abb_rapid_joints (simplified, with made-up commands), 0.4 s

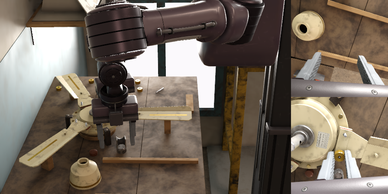R joints 80 26 -107 106 -72 -14 60, 376 -70 78, -1 0 -100, -95 -32 1, 19. L joints 105 45 -124 128 -64 -6 -91, 346 169 143, 0 -1 -100, -98 -18 0, 67. Torso joints 803. Base. Camera 196 1172 861, 6 -86 -50, -100 -5 -3
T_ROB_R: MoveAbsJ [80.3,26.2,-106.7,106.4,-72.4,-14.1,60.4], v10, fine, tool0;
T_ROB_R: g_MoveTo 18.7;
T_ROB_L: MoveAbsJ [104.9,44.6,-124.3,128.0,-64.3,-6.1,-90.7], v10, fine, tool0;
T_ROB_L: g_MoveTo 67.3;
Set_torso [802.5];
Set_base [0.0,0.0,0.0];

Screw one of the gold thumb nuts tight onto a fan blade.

T_ROB_R: MoveAbsJ [80.3,26.2,-106.6,106.4,-72.5,-14.0,60.5], v10, fine, tool0;
T_ROB_R: g_MoveTo 33.6;
